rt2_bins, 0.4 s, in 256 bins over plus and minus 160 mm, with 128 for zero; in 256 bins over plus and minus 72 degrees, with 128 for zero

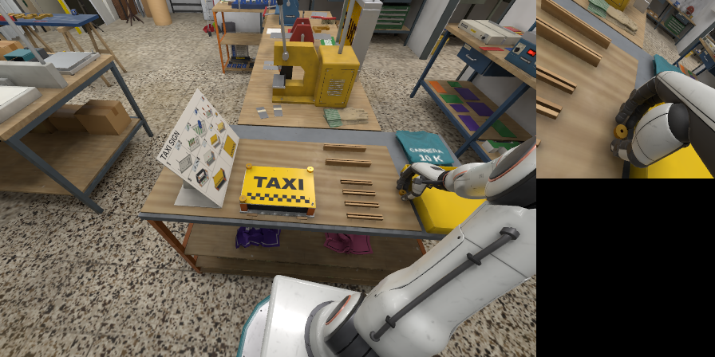R 599 -272 32, 4 3 -100, 100 -1 4, 29, tips 22 40 177, 34 90 178, 9 92 178, -14 57 94, -30 55 84. Base. Head 11 51. Camera 16 170 708, 62 13 -78, 20 -98 0

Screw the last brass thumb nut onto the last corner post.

0 128 128 128 128 128 128 227 128 130 128 128 123 128 128 124 128 128 128 128 128 128 128 128 128 128 128 128
